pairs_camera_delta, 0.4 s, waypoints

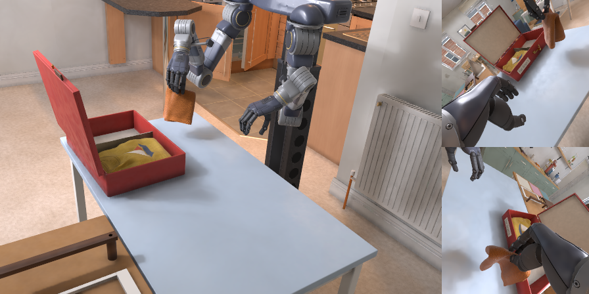R -149 -214 1573, -10 88 46, -6 45 -89, 2, tips 10 33 124, 21 50 126, 1 51 127, -13 48 122, -28 49 109. L 111 -58 1432, -21 87 44, 97 12 23, 46, tips 15 -16 125, 21 -77 126, 4 -77 125, -12 -77 121, -27 -79 109. Base. Camera 776, 6 -88 -48

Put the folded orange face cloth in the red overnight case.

R: position x=-88 y=-27 z=-33 rotation rx=-5.3 ry=+22.3 rz=+14.2 grip=-2 thumb thumb_x=+9 thumb_y=+37 thumb_z=-17 index index_x=-2 index_y=-22 index_z=-11 middle middle_x=+4 middle_y=-13 middle_z=-7 ring ring_x=+0 ring_y=-1 ring_z=-1 little little_x=+0 little_y=+0 little_z=+0 | L: position x=+0 y=+0 z=+0 grip=-1 thumb thumb_x=+0 thumb_y=+0 thumb_z=+0 index index_x=+0 index_y=+0 index_z=+0 middle middle_x=+0 middle_y=+1 middle_z=+0 ring ring_x=+0 ring_y=+0 ring_z=+0 little little_x=+0 little_y=+0 little_z=+0 | base forward=+0 left=+0 turn_left=+0.0
